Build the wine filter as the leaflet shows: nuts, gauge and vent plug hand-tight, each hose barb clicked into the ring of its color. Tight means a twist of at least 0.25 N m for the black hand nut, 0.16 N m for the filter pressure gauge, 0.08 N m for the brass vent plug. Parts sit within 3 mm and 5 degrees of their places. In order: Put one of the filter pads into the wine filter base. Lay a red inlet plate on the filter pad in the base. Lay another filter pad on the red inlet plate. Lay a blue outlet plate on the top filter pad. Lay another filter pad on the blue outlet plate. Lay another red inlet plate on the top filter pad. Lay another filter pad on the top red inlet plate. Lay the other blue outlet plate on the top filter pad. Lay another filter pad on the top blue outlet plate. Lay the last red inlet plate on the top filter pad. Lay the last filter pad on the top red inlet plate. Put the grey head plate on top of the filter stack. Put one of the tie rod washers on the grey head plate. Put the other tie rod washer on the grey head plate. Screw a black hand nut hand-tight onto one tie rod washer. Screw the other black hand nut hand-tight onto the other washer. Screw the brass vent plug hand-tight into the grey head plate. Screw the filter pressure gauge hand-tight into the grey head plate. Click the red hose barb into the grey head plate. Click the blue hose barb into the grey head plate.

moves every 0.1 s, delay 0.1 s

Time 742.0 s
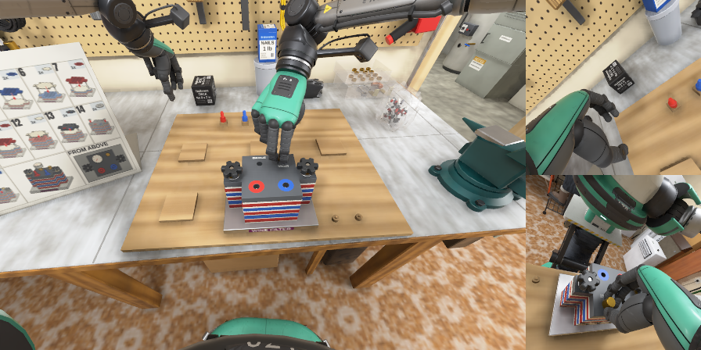C548 R508567321494599492451490413006t514536624i525561626m506554624r490543556l478542551e571504290 L442563380500600500506500400046t515483624i524423625m506423625r490460566l479461559e398509282 E503544

R500503498499560501500e556490466
R501503497499559501500t507516494i497485494m500499499e550492463
R501503497500558501500t507516495i497487495m500498499e540490462
R499502497500551501500t504507499i499495499m500499500e524484466
R498502497500541501500t501499500i500501500m499500500e506476472
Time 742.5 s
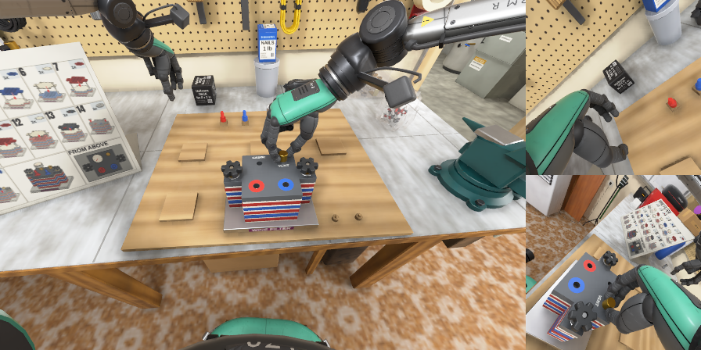C548 R510567321490599502401490501006t512536623i525560626m506555624r490543556l478542551e597497272 L442563380500600500506500400046t515483624i524423625m506423625r490460566l479461559e398509282 E503544

R498502498500525501500t502499500i500502500m500501500
R498502498500510501500t503498500i500503500m500502500
Rt503498500i500503500m500503500
Rt504496500i500505500m500505500
Rt506494501i499503500m500507500r500498504l501498503
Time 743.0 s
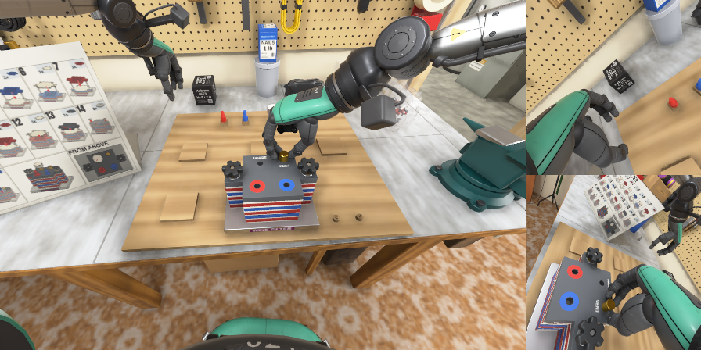C549 R510567321490599506406489531013t509533623i525563626m506558624r490543556l478542551e599490264 L442563380500600500506500400046t515483624i524423625m506423625r490460566l479461559e399509282 E503544

Rt507493502r500499504l500498505
R500502499499499500500t507493502m500504501r500500505l500499504
R500500500499488500500t507493502r500499505l500499502
R501497502500474500500r500499505l500500502
R501495504500459500500t504495501r500499503
